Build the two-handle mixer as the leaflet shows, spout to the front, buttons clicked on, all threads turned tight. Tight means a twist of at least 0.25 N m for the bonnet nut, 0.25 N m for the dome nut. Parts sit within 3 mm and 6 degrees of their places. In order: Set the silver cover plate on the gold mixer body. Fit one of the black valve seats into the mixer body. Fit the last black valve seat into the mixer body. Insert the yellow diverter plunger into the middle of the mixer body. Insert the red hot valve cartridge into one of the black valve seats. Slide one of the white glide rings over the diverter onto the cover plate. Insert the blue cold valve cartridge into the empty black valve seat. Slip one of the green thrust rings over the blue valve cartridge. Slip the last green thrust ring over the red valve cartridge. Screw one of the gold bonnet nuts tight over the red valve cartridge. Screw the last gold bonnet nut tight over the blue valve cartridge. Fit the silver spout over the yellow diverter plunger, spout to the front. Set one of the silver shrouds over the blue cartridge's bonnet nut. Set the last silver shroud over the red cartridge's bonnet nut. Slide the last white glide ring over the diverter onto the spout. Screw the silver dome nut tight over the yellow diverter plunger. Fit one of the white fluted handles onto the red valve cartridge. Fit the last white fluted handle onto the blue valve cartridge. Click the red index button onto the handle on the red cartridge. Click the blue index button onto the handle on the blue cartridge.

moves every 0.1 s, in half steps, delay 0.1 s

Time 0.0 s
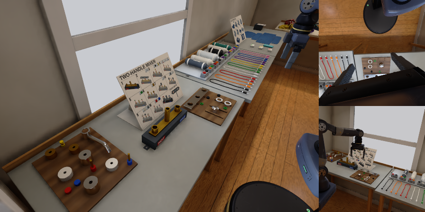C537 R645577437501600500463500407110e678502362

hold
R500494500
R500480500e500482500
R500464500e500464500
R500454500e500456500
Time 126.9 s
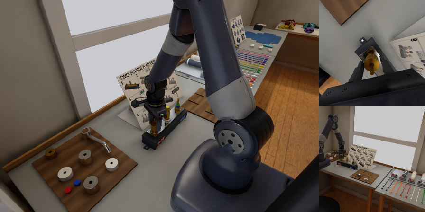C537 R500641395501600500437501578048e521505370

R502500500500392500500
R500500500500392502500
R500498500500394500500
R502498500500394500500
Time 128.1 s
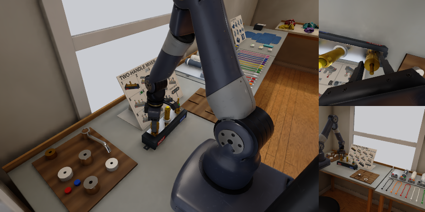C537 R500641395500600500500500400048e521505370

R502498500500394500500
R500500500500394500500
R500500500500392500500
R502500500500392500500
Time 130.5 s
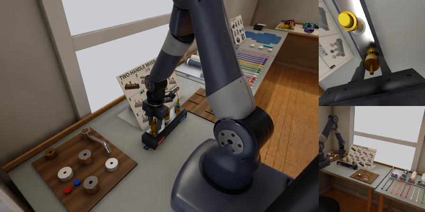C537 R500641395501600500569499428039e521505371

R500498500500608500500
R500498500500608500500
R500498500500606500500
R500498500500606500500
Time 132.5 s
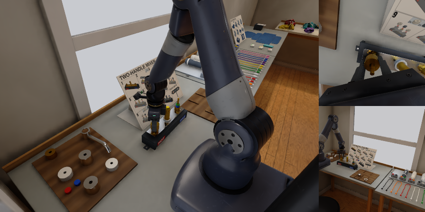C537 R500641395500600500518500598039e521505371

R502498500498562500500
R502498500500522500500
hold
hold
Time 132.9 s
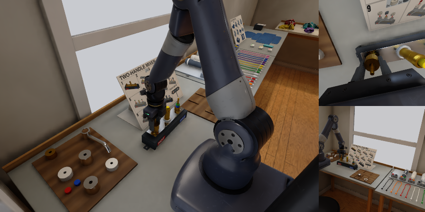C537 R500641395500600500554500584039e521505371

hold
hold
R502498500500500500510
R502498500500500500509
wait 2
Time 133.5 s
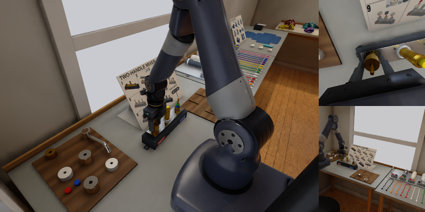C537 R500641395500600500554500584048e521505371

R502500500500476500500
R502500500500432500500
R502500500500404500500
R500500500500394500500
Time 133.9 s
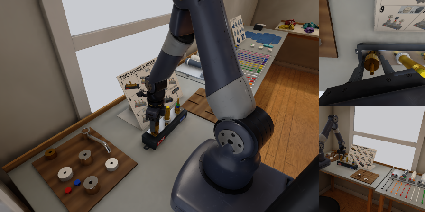C537 R500641395501600500522500597048e521505371

R500498500498392500500
R502498500498392500500
R502500500500394500500
R502500500500394500500
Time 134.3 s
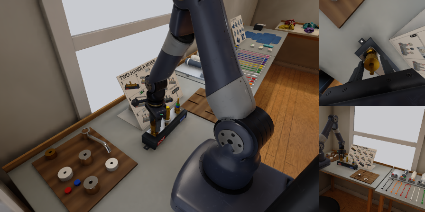C537 R500641395501600499444501583048e521505371

R500498500500392500500
R500498500500392500500
R502500500500394500500
R502500500500394500500
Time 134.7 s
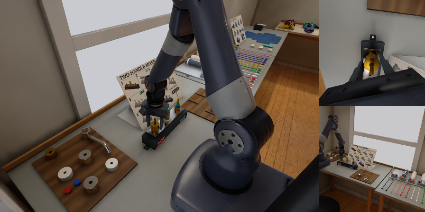C537 R500641395501600500401501516048e521505371

R502500500500392500500
R500498500500392500500
R500498500498392500500
R502500500498394500500
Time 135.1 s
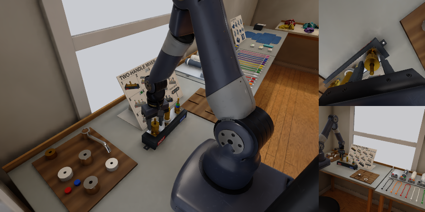C537 R500641395501600500421501439048e521505371

R502500500500394500500
R502498500500392500500
R500498500500392500500
R500500500500392502500
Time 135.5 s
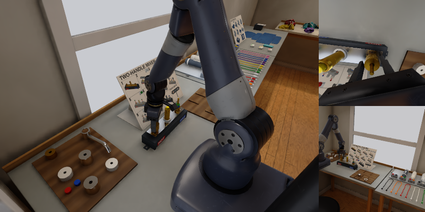C537 R500641395501600499490500400048e521505371

R502500500500394502500
R502500500500394500500
R502498500500394500500
R500498500500392500500
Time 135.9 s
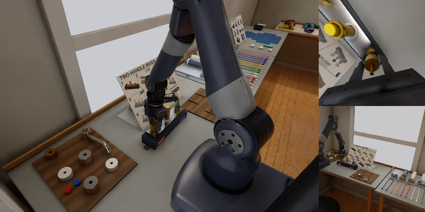C537 R500641395500600500565499424048e521505371

R502500500500392500500
R502500500500394500500
R502500500500394500500
R500498500500392500500
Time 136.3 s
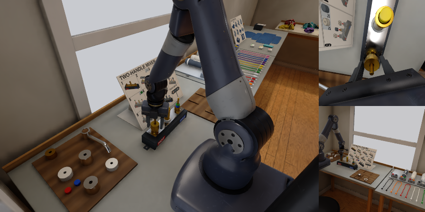C537 R500641395501600499600499496048e521505371

R500498500500418500500
R500500500500458502500
R502500500
R502500500500500500500
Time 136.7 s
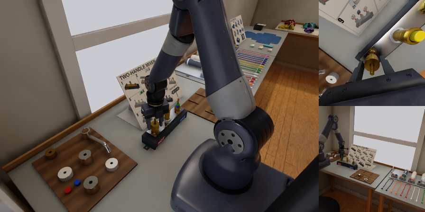C537 R500641395500600500590500544048e521505371

R502498500500502500480
hold
hold
R502500500
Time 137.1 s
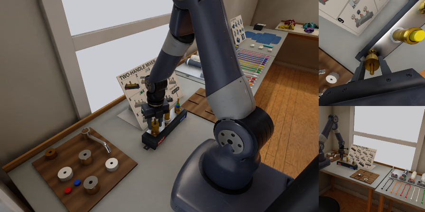C537 R500641395500600500590500543039e521505371

R502500500500524500500
R502500500500568500500
R502500500500598500500
R502500500500604500500
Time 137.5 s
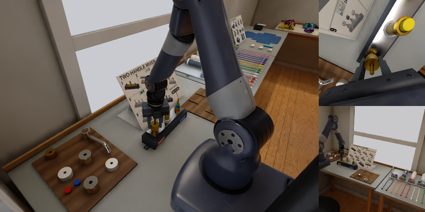C537 R500641395500600500599500510039e521505371

R502500500500606500500
R502500500500608500500
R502500500500608500500
R502500500500608500500
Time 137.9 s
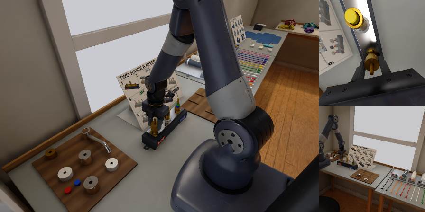C537 R500641395500600500576500435039e521505371

R502500500500608500500
R502500500500608500500
R502500500500606500500
R502500500500608500500
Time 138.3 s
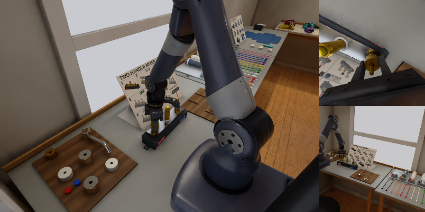C537 R500641395500600500505500400039e521505371

R502500500500608500500
R502500500500608500500
R502500500500608500500
R502500500500608500500
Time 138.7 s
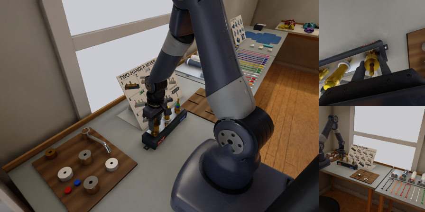C537 R500641395500600500430500428039e521505371

R502500500500608500500
R502500500500608500500
R502500500500608500500
R502500500500608500500
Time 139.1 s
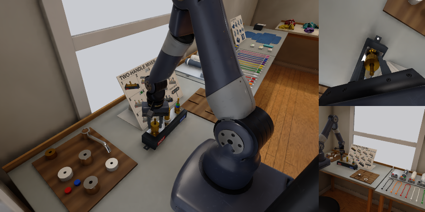C537 R500641395501600500400501502039e521505371

R502500500500608500500
R502500500500608500500
R502500500500608500500
R502500500500608500500
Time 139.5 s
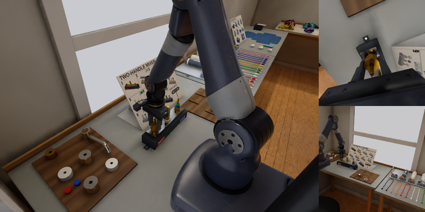C537 R500641395501600500433501574039e521505371

R502500500500608500500
R502500500500608500500
R502500500500606500500
R502500500500608500500
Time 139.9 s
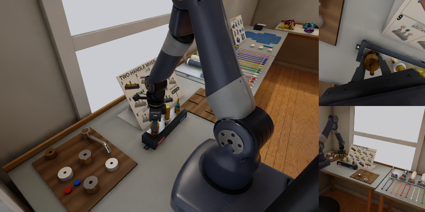C537 R500642395500600500509500600039e521505371

R502500500500582500500
R502500500500540500500
hold
hold
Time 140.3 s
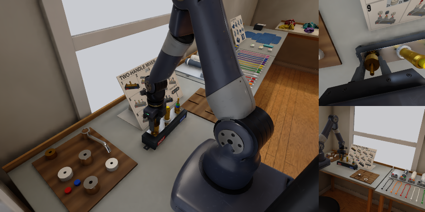C537 R500642395500600500554500584039e521505371

R502500500500500500510
R502500500500500500509
hold
hold
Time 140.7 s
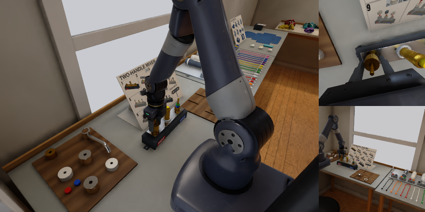C537 R500642395500600500554500584048e521505371

R500498500500492500500
R500498500500454500500
R500500500500414500500
R502500500500398500500
R502498500500394500500
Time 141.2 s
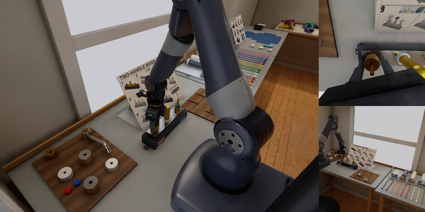C537 R500642395501600500522500597048e521505371

R502498500500392502500
R500500500500394500500
R500500500500394500500
R502500500500394500500
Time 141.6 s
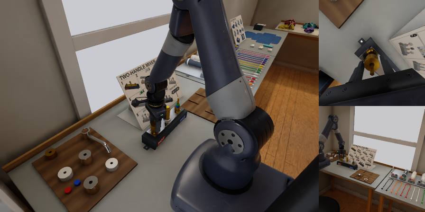C537 R500642395501600500445500583048e521505371

R502498500500394500500
R502498500500394500500
R500500500498394500500
R502500500498394500500
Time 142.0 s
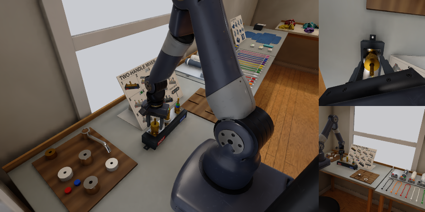C537 R500642395501600500402501518048e521505371

R502500500500394500500
R502498500500394500500
R500498500500394500500
R500500500500394502500
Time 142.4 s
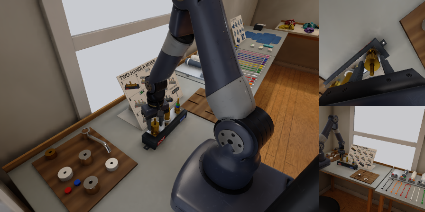C537 R500642395501600499420500440048e521505371

R502500500500394500500
R502500500500394500500
R500498500500394500500
R502498500500394500500
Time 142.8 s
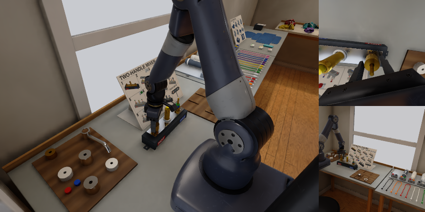C537 R500642395500600500487500401048e521505371

R502500500500394500500
R502500500500394500500
R500500500500394500500
R500498500500392500500
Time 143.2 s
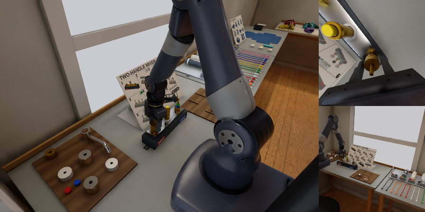C537 R500642395501600500563499422048e521505371

R502498500500394500500
R502500500500402502500
R502500500500438502500
R500500500500478500500
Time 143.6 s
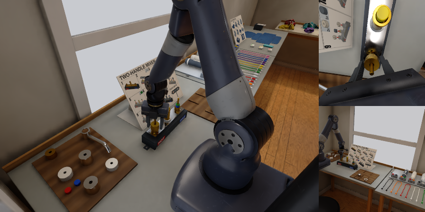C537 R500642395500600500600500490048e521505371

hold
R502498500500500500481
R502498500
hold
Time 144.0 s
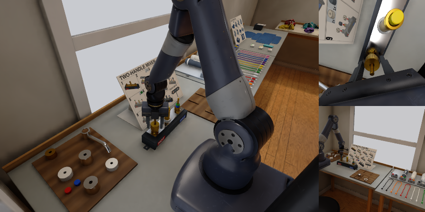C537 R500642395501600500600499500046e521505371

hold
R502500500500508500500
R502500500500542500500
R502500500500578500500
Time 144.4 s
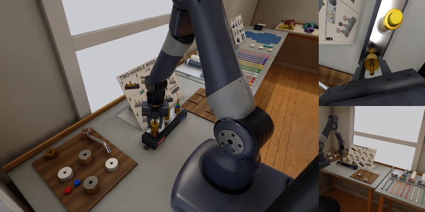C537 R500642395500600500600500498039e521505371

R502500500500594500500
R502500500500596500500
R502500500500598500500
R502500500500598500500
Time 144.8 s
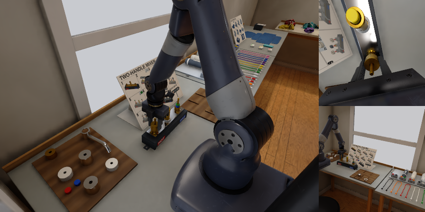C537 R500642395500600500578500438039e521505371

R502500500500596500500
R502500500500596500500
R500500500500598500500
R500500500500598500500
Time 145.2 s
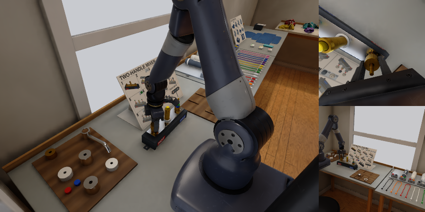C537 R500642395501600500516500401039e521505371

R500500500500596500500
R500500500500598500500
R500500500500598500500
R502500500500596500500
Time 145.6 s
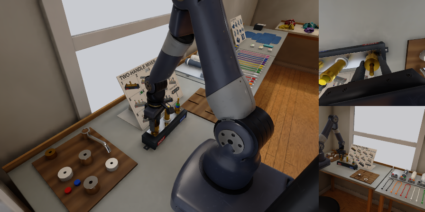C537 R500642395501600500445500417039e521505371

R502500500500596500500
R502500500500596500500
R502500500500598500500
R502500500500598500500
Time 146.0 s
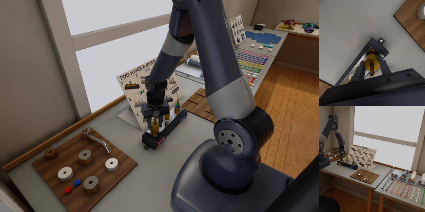C537 R500642395500600500403500475039e521505371

R502500500500598500500
R502500501500590500500
R502500500500558500500
R502500500500524500500
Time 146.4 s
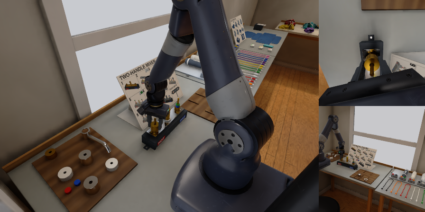C537 R500642395500600500410500544040e521505371

hold
hold
R502500500500502500513
hold
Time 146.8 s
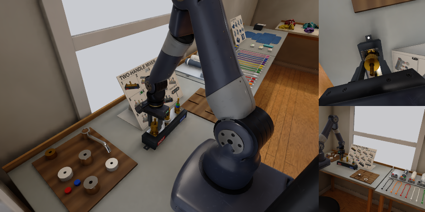C537 R500642395500600500415500552039e521505371

hold
hold
R500492500
R500482500
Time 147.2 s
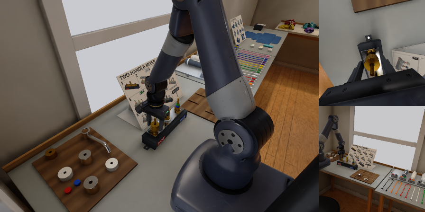C537 R500642395500600500415500553052e521505371

R502470500
R502458500
R493448498500498500503
R478438495500492500500
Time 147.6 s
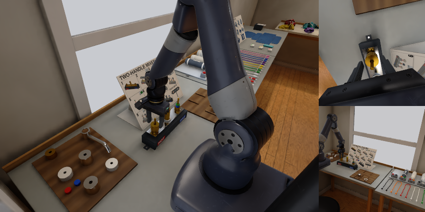C537 R500636395500600500415500553052e524502367

R454440488500482498500
R430452482500472498500
R415470479500466500500
R410484478500464502500
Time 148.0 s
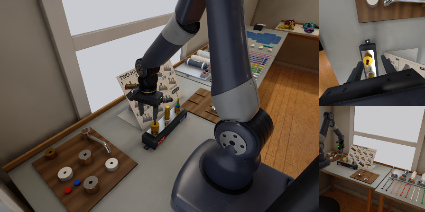C537 R490624393501600500409501541055e526497358

R410494476500466500500
R410500476500466500500
R410506478498464500500
R412508478499464502500
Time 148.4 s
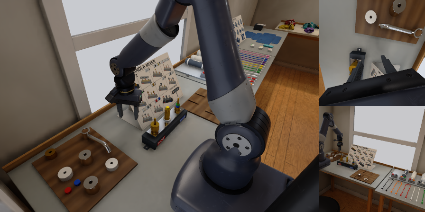C537 R470622388502600501401501516055e517501356

R410510476500466502500
R412514476500466500500
R410518478498464500500
R410518478499464502500
